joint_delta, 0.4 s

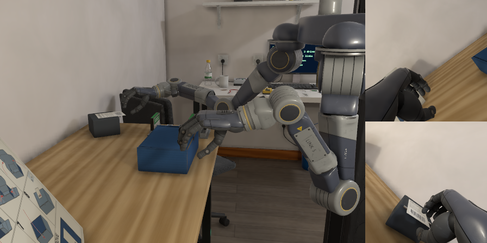R joints 36 50 9 48 70 -67 -78, 673 -440 894, 63 26 -73, 67 28 68, 30, tips 15 24 124, 21 69 125, 4 69 126, -13 70 122, -28 72 109. L joints 64 5 -40 138 35 -77 -19, 436 232 952, 52 -9 -85, -83 15 -53, 30, tips 15 -24 124, 21 -69 126, 4 -70 126, -13 -70 121, -27 -72 109. Torso joints 500. Base. Camera 484 999 1238, -3 -96 -27, -100 3 -1

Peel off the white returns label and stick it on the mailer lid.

R490511501473502515486500t500500500i500501501m500501500r500500500l500500500 L498503499500499499504499t500500500i500500499m500500499l500500500 B500500500
